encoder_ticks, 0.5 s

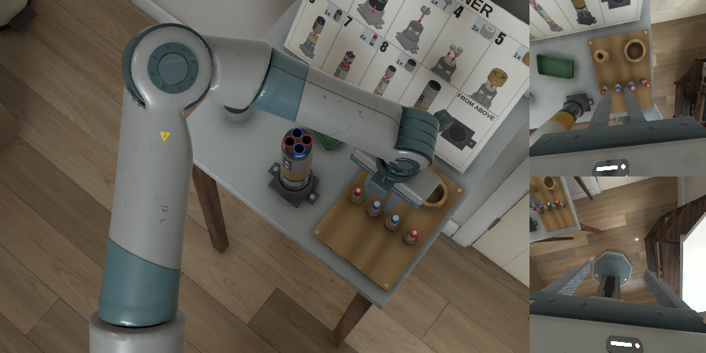R joints 126 20 -80 109 -50 98 -84, 398 -20 330, 0 0 -100, 0 -100 0, 128. L joints -44 132 36 110 113 -66 63, 552 354 88, 0 1 -100, 34 -94 -1, 30. Torso joints 618. Camera 202 125 1253, 16 29 -94, 87 -50 -1
3484,2272,1138,3292,1478,3159,1088,128,1547,3554,2454,3303,3336,1294,2765,30,618

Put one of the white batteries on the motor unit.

3484,2272,1138,3292,1478,3159,1087,128,1537,3551,2449,3309,3323,1313,2771,30,618
